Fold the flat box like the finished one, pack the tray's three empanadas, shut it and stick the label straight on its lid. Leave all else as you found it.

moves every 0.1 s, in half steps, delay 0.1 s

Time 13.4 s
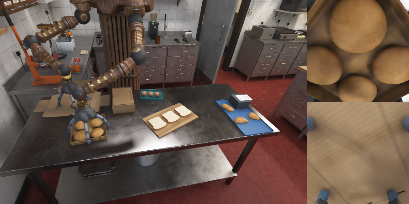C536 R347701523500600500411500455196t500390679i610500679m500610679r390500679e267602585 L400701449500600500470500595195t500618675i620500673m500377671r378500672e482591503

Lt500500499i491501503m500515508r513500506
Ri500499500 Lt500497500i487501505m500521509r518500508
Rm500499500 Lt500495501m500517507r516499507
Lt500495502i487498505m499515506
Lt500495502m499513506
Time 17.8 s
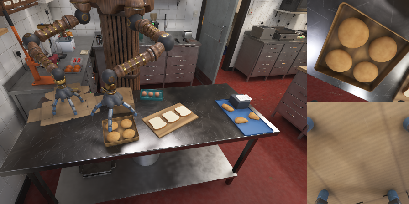C536 R343701506500600500433500425196t500390679i610501679m501609679r391500679e272597575 L444673454500600499501501600195t500636659i638500662m500362662r362500662e524571513

R495510487500482500500e511500489 L479468513502518499500
R498510494500492500500i499498500
Rm502499500r502503501 L500500500501500502500
hold
Rm502500500 L499498503500500500500
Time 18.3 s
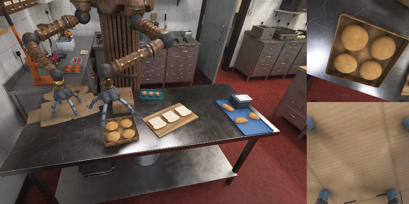C536 R342701503500600500441500420196t500390679i610500679m500609679r391500679e273595574 L441668456500600500513500599195t500637659i638500662m500362662r362500662e523567513

Rr502502501
R499516503
R498524501500494500500r501502501
R498524494500484500500m503501500 L500500500
R497524488500474500500i500498501
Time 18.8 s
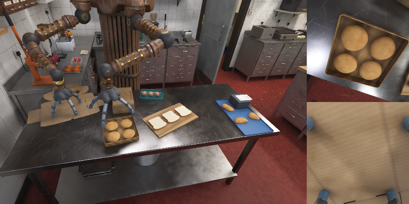C536 R342701503500600500442500419196t500389679i609501679m498609679r390499679e274595573 L441667456500600500513500599195t500637659i638500662m500362662r362500662e523567513

R497524484500468500500t500505502m504500500r504504501
R497524482500466500500t500506502
R498524486500464500500t500507503r507506502e517498480
R498522490501462502500t500508503i498496501m504497501
R500522496500462500500r508506503
